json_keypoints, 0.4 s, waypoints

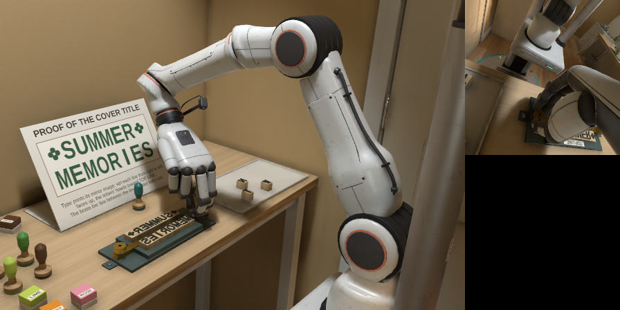R 503 16 38, 0 0 -100, -97 25 0, 16, tips 22 49 176, 34 86 178, 9 87 178, -14 61 80, -31 59 73. Base. Camera -209 731 571, 60 -71 -37, -75 -66 5
{"arm": {"points": [503.1, 15.8, 158.0, 520.9, 11.2, 38.0, 485.8, 20.0, 38.0], "thumb": [22.1, 48.6, 176.2], "index": [33.9, 85.7, 177.8], "middle": [9.3, 86.5, 177.8], "ring": [-14.1, 60.6, 80.2], "little": [-31.1, 59.3, 72.9]}, "base": [0.0, 0.0, 0.000]}

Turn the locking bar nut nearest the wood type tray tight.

{"arm": {"points": [502.5, 14.5, 162.6, 522.2, 19.8, 42.8, 484.4, 12.7, 42.5], "thumb": [22.8, 46.8, 176.2], "index": [34.0, 88.2, 177.9], "middle": [8.5, 86.1, 176.9], "ring": [-14.6, 60.0, 80.2], "little": [-29.9, 58.4, 73.4]}, "base": [-0.1, 0.1, 0.000]}
